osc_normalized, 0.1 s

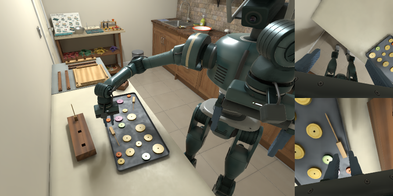R 421 -471 86, -3 -4 -100, 84 -55 0, 23. L 474 81 403, 0 0 -100, 0 -100 0, 110. Base. Camera 807 68 690, -65 -49 -57, -60 80 0

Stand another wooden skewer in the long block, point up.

[-0.005, 0.029, -0.024, -0.027, 0.016, 0.060, 0.59, 0.000, 0.000, 0.000, 0.000, 0.000, 0.000, -1.00, 0.000, 0.000, 0.000]
